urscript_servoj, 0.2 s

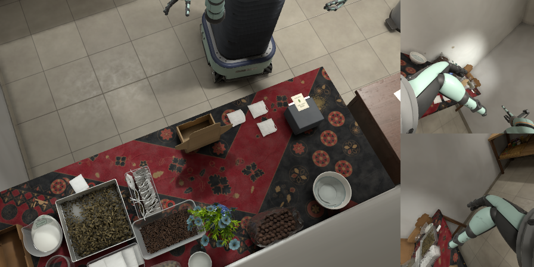R joints 46 9 24 143 66 141 -131, 403 -456 1076, 81 -55 -20, -58 -71 -40, 81, tips 13 -10 103, 18 89 104, 3 90 105. L joints 46 39 -1 121 -112 58 -115, 488 82 1148, -18 -98 6, -98 18 0, 81, tips 13 10 103, 18 -89 104, 3 -89 105. Torso joints 179. Base. Camera 1328 -622 2318, -33 11 -94, 22 97 4
servoj([0.8035, 0.1575, 0.4131, 2.5043, 1.1512, 2.4672, -2.2908]) # right
rq_move(0) # right
set_thumb([0.013, -0.010, 0.103]) # right
set_index([0.018, 0.089, 0.104]) # right
set_middle([0.003, 0.090, 0.105]) # right
servoj([0.8107, 0.6795, -0.0243, 2.1204, -1.9590, 1.0076, -2.0070]) # left
rq_move(0) # left
set_thumb([0.013, 0.010, 0.103]) # left
set_index([0.018, -0.089, 0.104]) # left
set_middle([0.003, -0.089, 0.105]) # left
set_torso([0.179])
set_base([0.000, 0.000, 0.0000])

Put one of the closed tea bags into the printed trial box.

servoj([0.7990, 0.1668, 0.4204, 2.4963, 1.1633, 2.4715, -2.2854]) # right
servoj([0.8183, 0.6766, -0.0338, 2.1161, -1.9679, 1.0065, -2.0023]) # left
set_base([0.008, -0.019, 0.0078])
